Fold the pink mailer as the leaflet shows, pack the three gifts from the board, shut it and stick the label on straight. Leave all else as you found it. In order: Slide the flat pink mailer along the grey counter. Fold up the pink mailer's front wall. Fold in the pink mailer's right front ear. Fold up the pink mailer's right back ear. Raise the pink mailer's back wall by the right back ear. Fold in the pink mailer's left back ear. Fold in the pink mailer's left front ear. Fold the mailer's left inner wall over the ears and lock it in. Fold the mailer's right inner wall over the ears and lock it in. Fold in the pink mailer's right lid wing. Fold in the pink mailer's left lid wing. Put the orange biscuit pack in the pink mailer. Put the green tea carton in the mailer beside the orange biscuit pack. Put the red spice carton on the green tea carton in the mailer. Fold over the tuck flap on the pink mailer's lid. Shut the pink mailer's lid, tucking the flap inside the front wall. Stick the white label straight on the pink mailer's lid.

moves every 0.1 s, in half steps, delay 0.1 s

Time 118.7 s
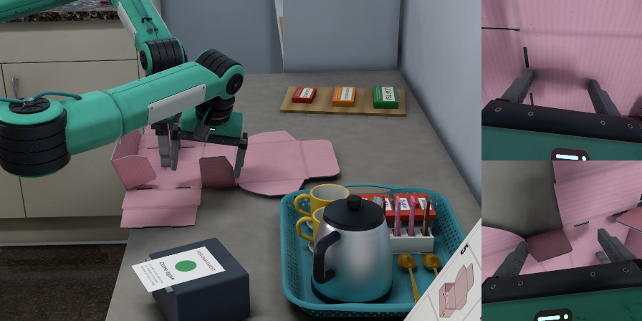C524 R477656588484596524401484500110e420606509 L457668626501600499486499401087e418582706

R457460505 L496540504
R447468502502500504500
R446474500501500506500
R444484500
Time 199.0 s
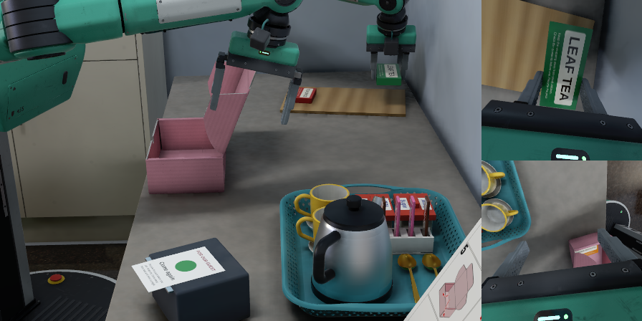C524 R499617555476597500403476501110e420571538 L584650693503597525599500485057e498586721

L494496499
L492496499
hold
hold
hold
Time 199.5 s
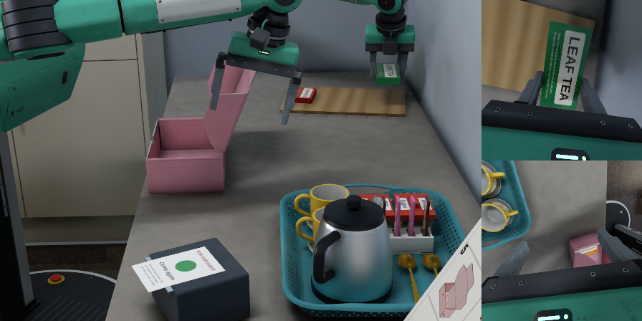C524 R499617555476597500403476501110e420571538 L584649693503597525599500486057e498585722

L466494494498508496500
L435492488493518493500
L417488488489522493500e475466598
L408488481489522493500
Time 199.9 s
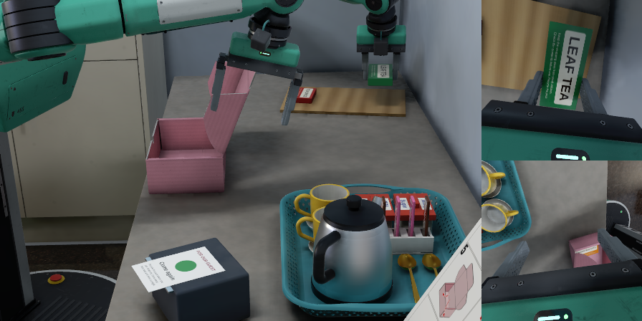C524 R499617555476597500403476501110e420571538 L578649691508597523598497479057e496582733

L402488477489524491500
L399488472489528491500
L399488472491528493500
L399488472493526495500e474492549
